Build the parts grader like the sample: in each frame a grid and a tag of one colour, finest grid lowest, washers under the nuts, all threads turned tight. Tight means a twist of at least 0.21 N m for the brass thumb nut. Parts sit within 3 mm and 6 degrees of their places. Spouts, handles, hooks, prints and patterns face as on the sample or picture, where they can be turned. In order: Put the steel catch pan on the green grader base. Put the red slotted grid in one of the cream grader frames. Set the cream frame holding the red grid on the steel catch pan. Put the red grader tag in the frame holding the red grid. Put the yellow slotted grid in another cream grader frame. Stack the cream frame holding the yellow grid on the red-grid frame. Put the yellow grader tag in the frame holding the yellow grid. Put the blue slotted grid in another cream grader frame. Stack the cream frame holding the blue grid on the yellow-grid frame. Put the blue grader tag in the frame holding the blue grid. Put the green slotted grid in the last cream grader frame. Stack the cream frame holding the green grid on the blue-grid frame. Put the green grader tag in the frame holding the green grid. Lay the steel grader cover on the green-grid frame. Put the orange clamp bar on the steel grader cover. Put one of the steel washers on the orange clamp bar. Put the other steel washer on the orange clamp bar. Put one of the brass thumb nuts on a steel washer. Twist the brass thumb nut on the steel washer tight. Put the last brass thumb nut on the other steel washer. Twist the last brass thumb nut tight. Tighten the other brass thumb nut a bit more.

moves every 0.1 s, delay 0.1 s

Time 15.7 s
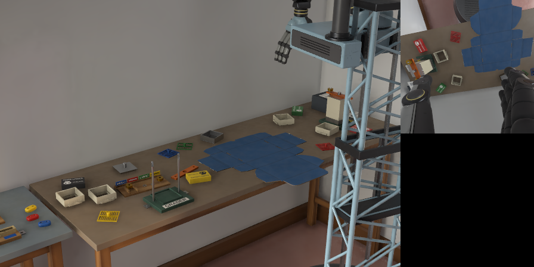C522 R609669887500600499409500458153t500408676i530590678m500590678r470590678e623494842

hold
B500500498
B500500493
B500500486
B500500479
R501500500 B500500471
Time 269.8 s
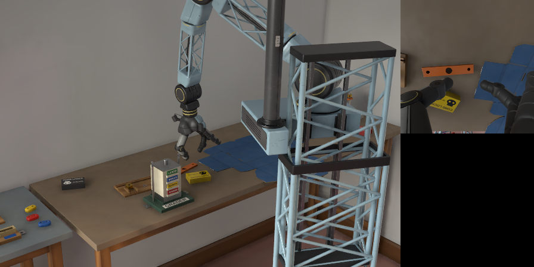C522 R494753813507599508565490575055t500459666i530624657m500537665r470622660e508575774

R492495493499457501500t500502503i500496504m500494501r500500499
R492497493499456500500t500494505i500501500m500499498r500503497
R492498493499457500500t500496499
R491498493499457500500t500501496m500501497
R493500494498457500500t500505496m500499499
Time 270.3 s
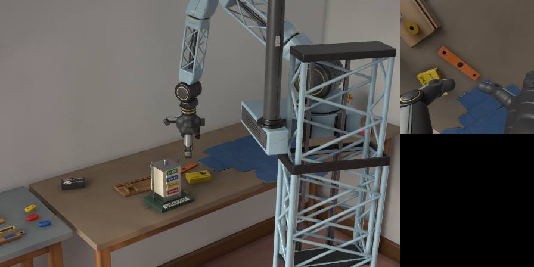C522 R490750809500600508496492600046t500462662i530624658m500532661r470620661e515571779

R493501493498458499500t500503499i500500499m500493498r500503497e516501523
R493504494499461499500t500506498i500497503m500486495r500499501
R493509495499467500500t500500499i500502498m500501500r500504496
R495517496499476500500t500500499m500505502r500505496
R497523498499485500500
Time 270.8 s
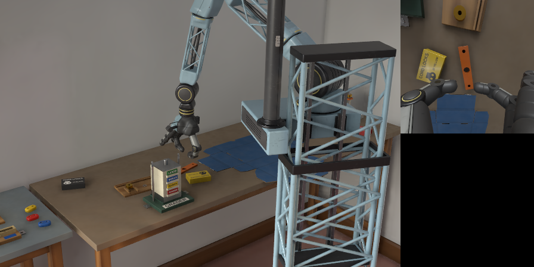C522 R485753806496600504428494570035t500468658i530622659m500526658r470620661e520574789

R499524498500492500500r500504496
R499520500r500502498
R500512500500500500500r500501499
hold
hold
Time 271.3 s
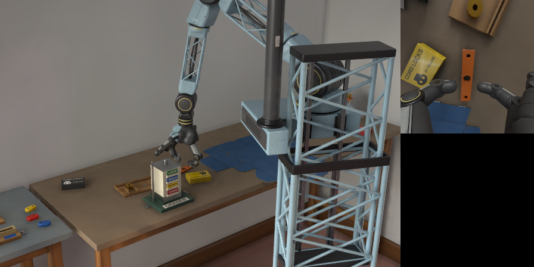C522 R485762805496600503421495562040t500467657i530625657m500530660r470625657e516581791

hold
R500508501
R500516503500501500500
R501519503
R500514501
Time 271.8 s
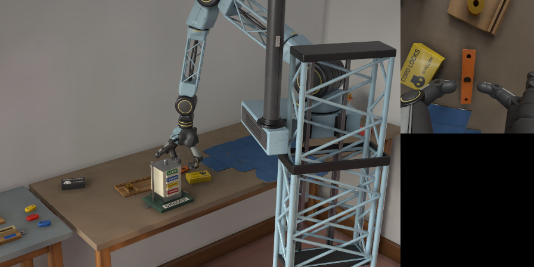C522 R485765806496600503422495562040t500467657i530625657m500530660r470625657e514584792

R501508500
hold
hold
hold
Rt500502500m500498500
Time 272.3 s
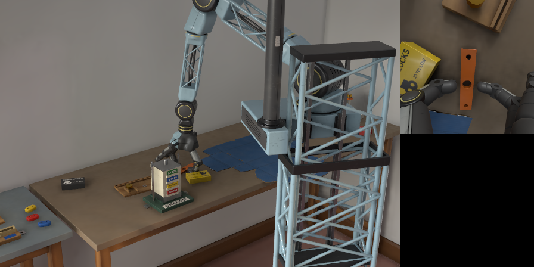C522 R485769806496600503422495563040t500467657i530625657m500530660r470625657e512587792

Rt500506500m500495500
hold
Rm500495500
Rt500503500m500495500
Rm500495500
Rt500503500m500495500
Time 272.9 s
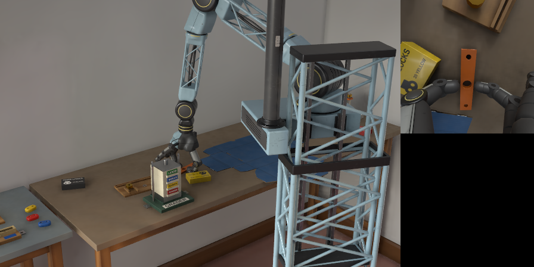C522 R485769806496600503422495563027t500473658i530625657m500523660r470625657e512587792

Rt500503500m500495500
Rt500504500m500499500
Rt500501499i500499501m500497498r500499501
Rt500502498i500495504m500495497r500495504
Rt500502498i500493506m500494497r500494505
Ri500493506m500495499r500493506
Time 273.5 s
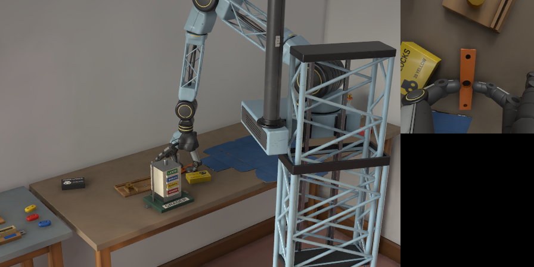C522 R485769806496600503422495563022t500475658i530623658m500519659r470623658e512587792

Ri500494505r500494505
Rr500495504
R500499500t500503499
R500490500
R500478499
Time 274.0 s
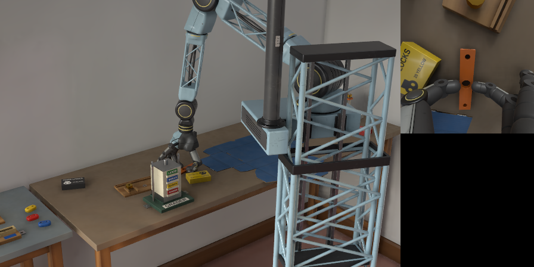C522 R485769806496600503422495563021t500475657i530615665m500519660r470615665e512587792

R499461494500501501500t500504499i500498501m500494498r500498501
R498449487t500505499i500497502m500493497r500497502
R496443475500502500500t500506498i500496502m500492496r500496502
R494444465500504499500i500495503m500491496r500495503
R493449455500504499500t500507497i500494504m500490495r500495503
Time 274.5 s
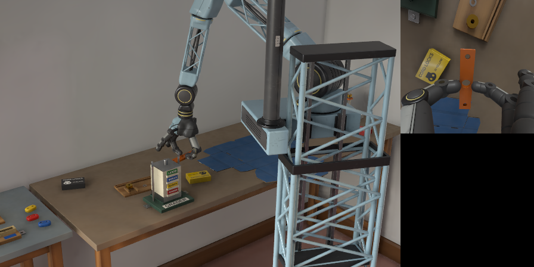C522 R484749801495600504423494564020t500475658i530612667m500518660r470612667e520570785

R491453450499505499500i500495503m500489495r500495503
R491457446499505500500t500508496i500495503m500488494r500495503
R491459445499505500500i500495503r500495503
R491462443499505499500t500509496i500495503m500487494r500495503
R490463443499505499500i500495503m500486493r500495503e515474460
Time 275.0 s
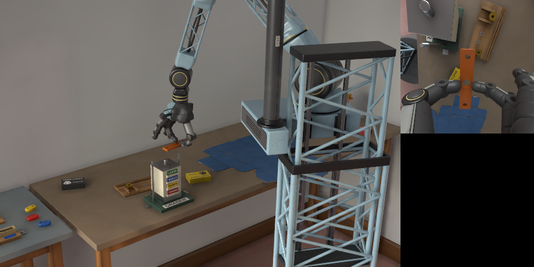C522 R480724773495600504430494571020t500475658i530603672m500518661r470603672e528547758

R490467443499505499500t500510495i500495502m500485492r500495503e514478462
R491471443500505500500i500495502r500495502e512482463
R492483447500505500500e504490467
R493497455499504500500i500498501r500497501e495499473
R494516469499503499500e482510482
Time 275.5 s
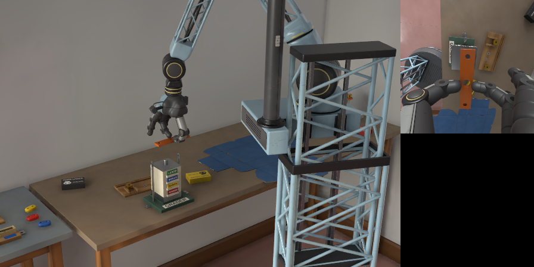C522 R476710745496600505437494577020t500476659i530597675m500519661r470596675e532539739

R496528482
R498530492
R500523497
R501512500
hold
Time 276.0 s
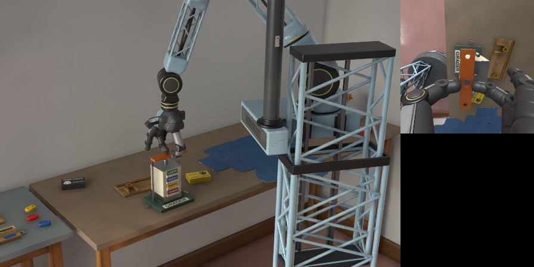C522 R474721738498600504438495578020t500476659i530596676m500519661r470595676e522546736

hold
hold
R495499506500501501500
R491499512
R490501515
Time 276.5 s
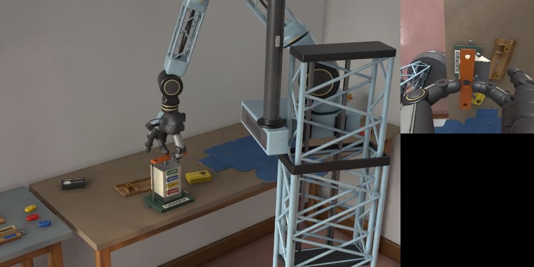C522 R473722740497600504439495579020t500476659i530596676m500519661r470595676e521547737

R492503512
R495504506
R498504502500500500500
R500505500
R500505500
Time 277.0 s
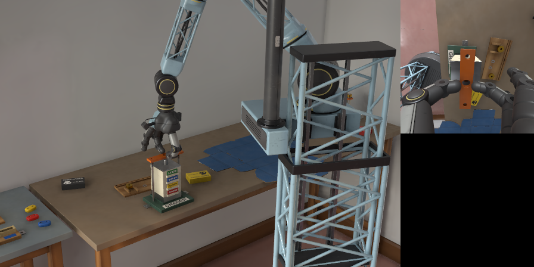C522 R470724744497600504439495579020t500476659i530596676m500519661r470595676e519549740

R500507500
R500510500
R501512500
R500512500
R500509500
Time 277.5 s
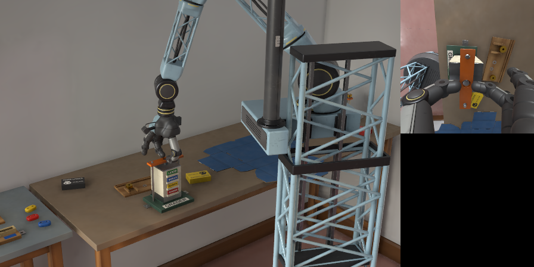C522 R470729744497600504439495579020t500476659i530596676m500519661r470595676e516552740

R500507500
R500504500
hold
hold
R501503499503501496500
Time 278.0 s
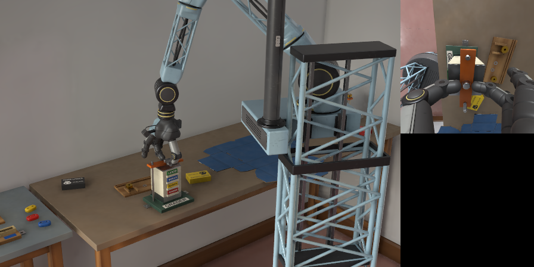C522 R470731744497600504439495579020t500476658i530596676m500519661r470595676e514553739

R502502499505501493500
R501502499
R500502500
R501500501498500503500
R502500501496500506500
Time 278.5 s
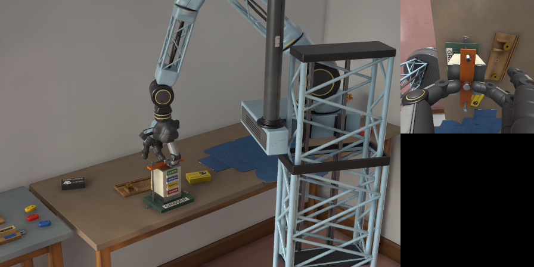C522 R470732743502600507439495579020t500476658i530596676m500519661r470595676e512555735

R502500501496500505500
R501500500
hold
R501500500
Rt500507497i500499500m500488494
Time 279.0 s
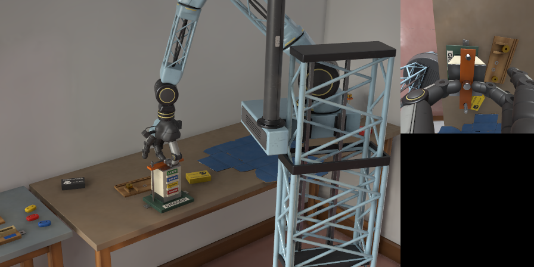C522 R470732743497600504439495579020t500476658i530596676m500519661r470595676e514554739

Rt500502499m500496498
Rt500499500i500501500m500501500
Ri500501500
Rt500498500
Rm500502500
R500500500t500496500i500511494m500505500r500511494
Rt500494500i500518489m500508500r500517491
Ri500520488m500507499r500517490
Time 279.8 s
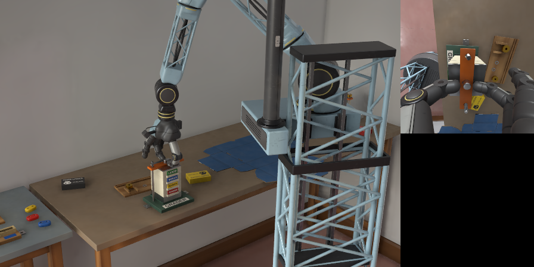C522 R470732744497600504439495579027t500473658i530601673m500523661r470601673e514554739

Rt500497500i500517488r500515490
Ri500511492r500513490
Ri500507494r500510492
hold
hold
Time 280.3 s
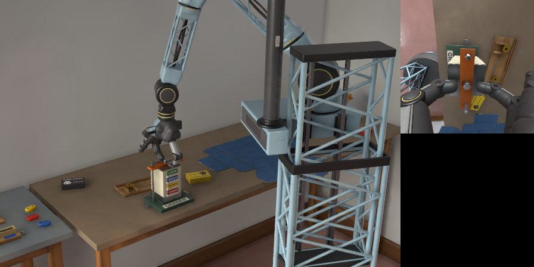C522 R470732744497600504439495579036t500469658i530624658m500528660r470624658e514554739

Ri500501499
Rr500501499
hold
R500498500t500502500m500498500
R500490500t500506500m500495500
R500479500t500509500m500492500
R499466502500499500500t500505500m500495500
R497460504500497500500m500495500
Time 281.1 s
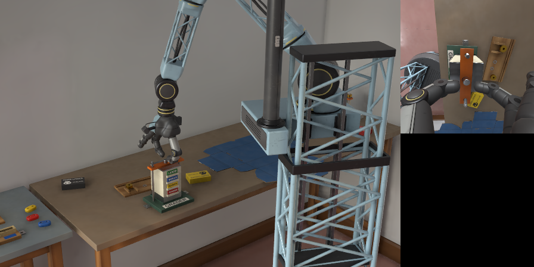C522 R470724744497600504439495579023t500476658i530624657m500522660r470625657e520549740

R491466511500494500500t500502500m500496500
R484479517499491499500t500502500
R474499527498487498500t500504500
R466516535498483498500t500502498i500499501m500496498r500499501
R463530538499481498500t500501499i500501500m500500501r500500501
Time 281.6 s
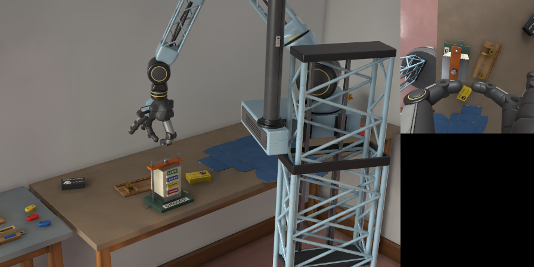C522 R462716752498600502427497568017t500478658i530624657m500518660r470625657e525546747

R465538536499481499500m500499500
R471544529499484499500t500501501m500502501
R479548522499488500500m500501500
R488550512r500501499
R496551504e475537508
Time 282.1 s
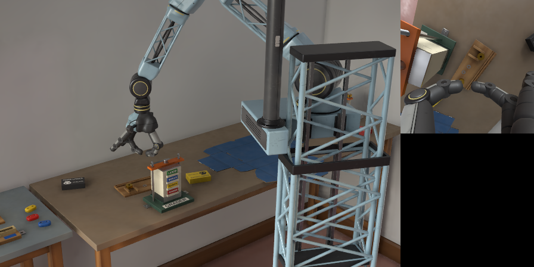C522 R447739767501600499411501546015t500479658i530623658m500518660r470623658e508571767

R499551500501500501500i500502498
R501548499r500502498
R501538499
R501525500
R501512500
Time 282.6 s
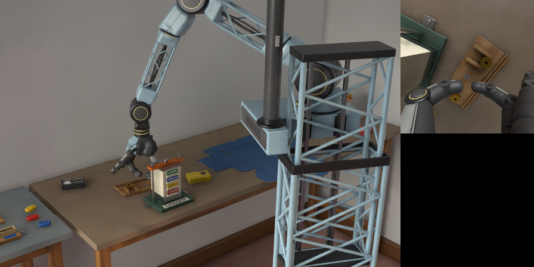C522 R447760767501600500411501545015t500480658i530623659m500518660r470623659e498587768

R500504499
hold
hold
hold
hold
R501508503
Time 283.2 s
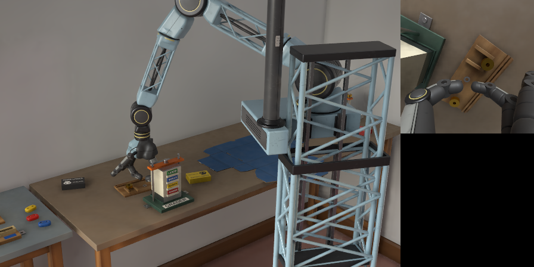C522 R447762767500600500411500546015t500480658i530623659m500518660r470623659e497588767

R502515505500499501500
R502518504
R500514501
R500508499
hold
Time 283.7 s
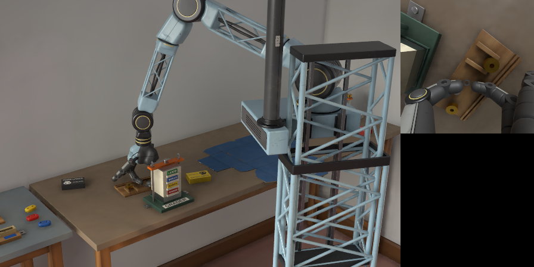C522 R447768768500600500411500545015t500480658i530623659m500518660r470623659e495592769

R500501500
hold
Rt500501500i500502498m500499500r500502498
Rt500504500m500495500
hold
Rt500504500m500495500
Rt500503500m500495500
Rt500499500m500498499
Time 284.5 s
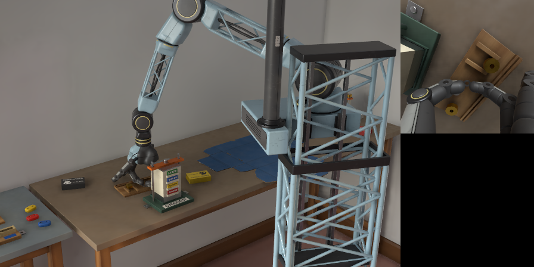C522 R447768768499600500411499545008t500483658i530622660m500514660r470622660e495593768

Rt500501498i500499500m500496497r500499500
Ri500495504m500496497r500495504
Rt500503499i500494505m500495498r500494505
Ri500496503r500496503
Ri500497502r500498502
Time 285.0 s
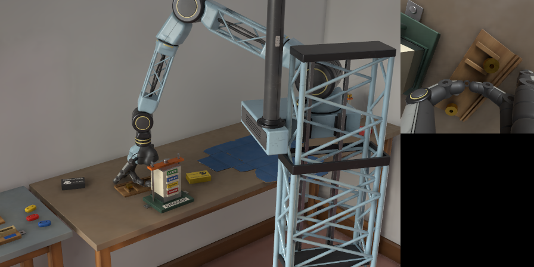C522 R447768768499600500411499545008t500482657i530615666m500513660r470615666e495593768

hold
Rr500498501
hold
hold
hold
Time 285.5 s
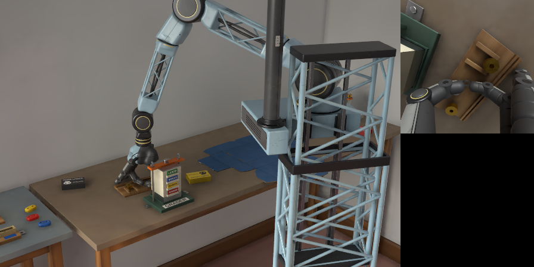C522 R447768768499600500411499545008t500483657i530609670m500513660r470608670e495593768

R501498500
R501495500
R500492500
R500490500
R500488500
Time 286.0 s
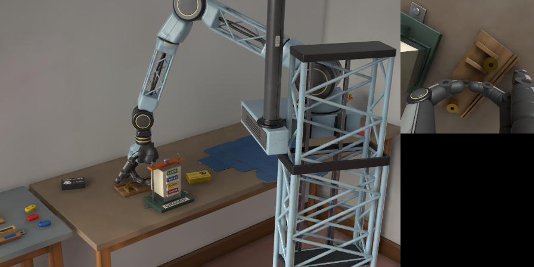C522 R447765768499600500411499545008t500482658i530608670m500513660r470606671e496590768

R500489500
R500493500
R501497500
hold
hold
R500490500
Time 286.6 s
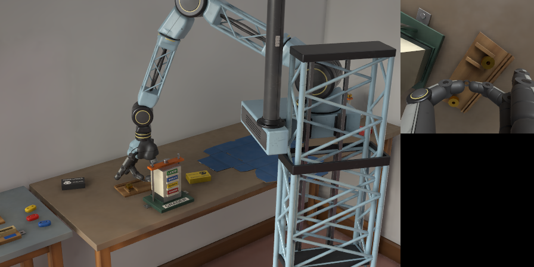C522 R447762768499600500411499545008t500482658i530608670m500513660r470606671e497588768

R500478500
R502461500500501500500
R505450498500502500500
R511441494500504500500
R519439490499507499500
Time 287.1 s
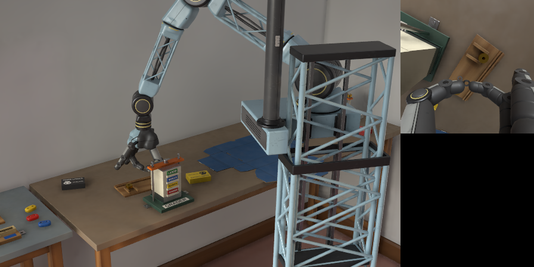C522 R448749768499600500411499546008t500482658i530608670m500513660r470606672e504577767

R527441488499510499500e539450489
R533445486499512499500e541451485
R538448482500513499500e542453480
R540452480500514499500
R541459480499515499500
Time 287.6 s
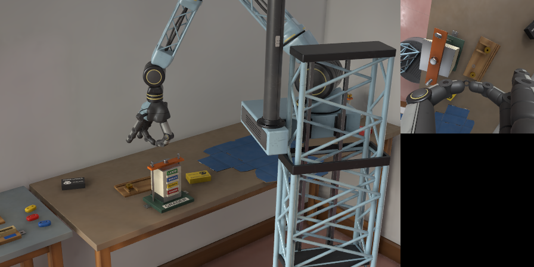C522 R462720762499600500420499561008t500482658i530608670m500513660r470606672e523551760

R540469481499514499500
R533486484499512499500
R525503488500510499500
R515522493500506498500
R508534496499503499500
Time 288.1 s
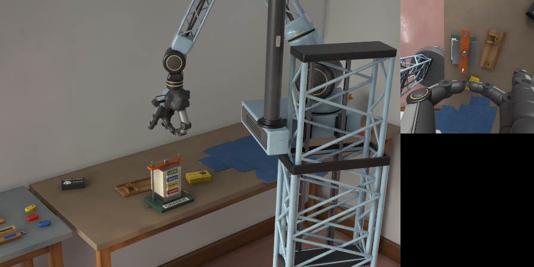C522 R479707753499600500436499577008t500482658i530608670m500513660r470606672e538538750

R503533499
R501524500500500500500
R501512500
hold
hold
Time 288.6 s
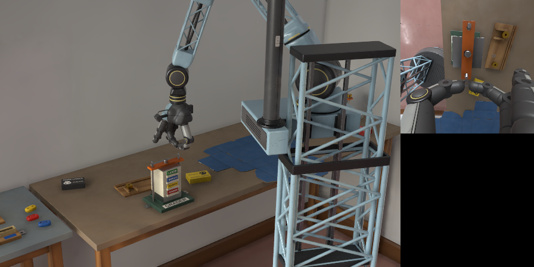C522 R482721752500600500438500578008t500482658i530608670m500513660r470606672e528545751

hold
R500505499
R500510499
R500511500
R499508501
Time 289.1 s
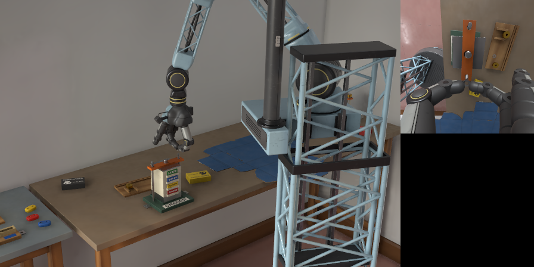C522 R482723752500600500438500578008t500482658i530608670m500513660r470606672e525547750

R500504500
hold
hold
hold
R500502501
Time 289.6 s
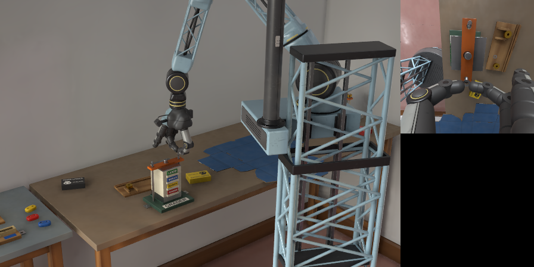C522 R481725752500600500438500578008t500482658i530608670m500513660r470606672e524547750

R500503500
R500504500
R501504500
R501505500
R500506500
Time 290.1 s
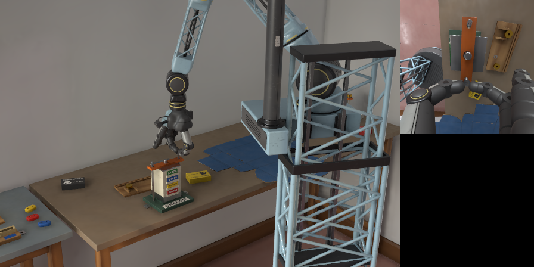C522 R482727752500600500438500578008t500482658i530608670m500513660r470606672e522549751

R500507500
R500508500
R500508500
R500506500
R500503500
